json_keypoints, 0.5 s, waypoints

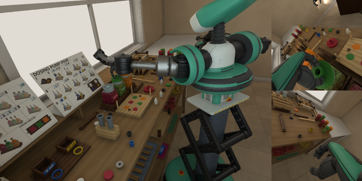R 460 -326 208, 0 -1 -100, 98 -18 0, 32, tips 16 23 125, 23 70 126, 6 70 126, -10 40 66, -22 39 60. L 547 413 186, 1 1 -100, -31 95 1, 31, tips 16 -21 124, 23 -68 125, 7 -67 125, -10 -43 56, -22 -42 50. Base. Camera -565 710 670, 81 -32 -48, -42 -90 -10
{"right": {"points": [460.9, -324.7, 328.5, 434.9, -321.1, 208.5, 485.9, -330.3, 208.4], "thumb": [15.6, 23.3, 124.9], "index": [23.3, 69.7, 125.6], "middle": [6.4, 70.4, 125.8], "ring": [-9.9, 40.2, 65.8], "little": [-21.6, 39.4, 59.7]}, "left": {"points": [545.4, 411.2, 306.1, 538.8, 437.0, 186.3, 554.4, 388.2, 185.9], "thumb": [15.8, -21.2, 124.4], "index": [22.8, -67.7, 124.8], "middle": [6.5, -67.2, 125.1], "ring": [-10.3, -42.8, 55.9], "little": [-21.9, -41.7, 50.5]}, "base": [0.0, 0.0, 0.000]}

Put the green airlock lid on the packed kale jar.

{"right": {"points": [461.1, -325.0, 328.0, 435.1, -321.4, 208.1, 486.0, -330.6, 207.9], "thumb": [15.7, 23.5, 125.0], "index": [24.3, 69.8, 125.6], "ring": [-10.0, 40.2, 65.7], "little": [-21.4, 39.2, 59.2]}, "left": {"points": [549.7, 414.5, 308.1, 527.8, 438.1, 188.4, 567.2, 390.7, 187.7], "thumb": [15.9, -15.4, 124.6], "index": [23.0, -74.5, 125.0], "middle": [6.5, -75.1, 125.4], "ring": [-10.3, -42.8, 56.9], "little": [-21.1, -40.7, 51.3]}, "base": [0.4, 0.2, -0.001]}
